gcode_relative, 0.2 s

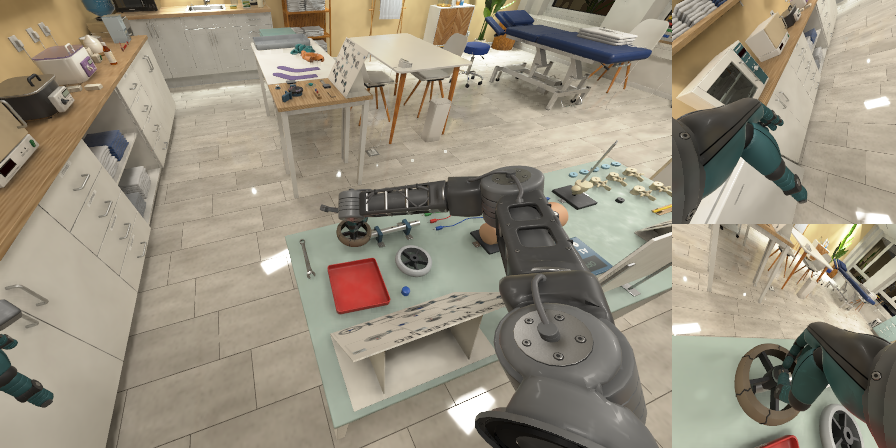R 453 -628 96, -1 0 -100, 17 -99 0, 2, tips 17 33 106, 18 57 109, 7 44 66, -10 41 58. L 600 60 390, 0 0 -100, -100 0 0, 96, tips 15 12 123, 21 -106 124, 4 -106 125, -13 -107 122. Head -60 47. Camera 200 -69 767, 35 -59 -73, -86 -51 0

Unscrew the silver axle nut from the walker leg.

T1 G91 G1 X1.0 Y-0.6 Z-1.0 A0.3 B-0.3 C22.4 S0.0
T1 M100 (thumb) -0.1 1.0 -0.3
T1 M100 (middle) 0.0 0.5 -1.4
T1 M100 (ring) 0.0 0.9 -1.1
T2 G91 G1 X0.0 Y-0.1 Z0.0
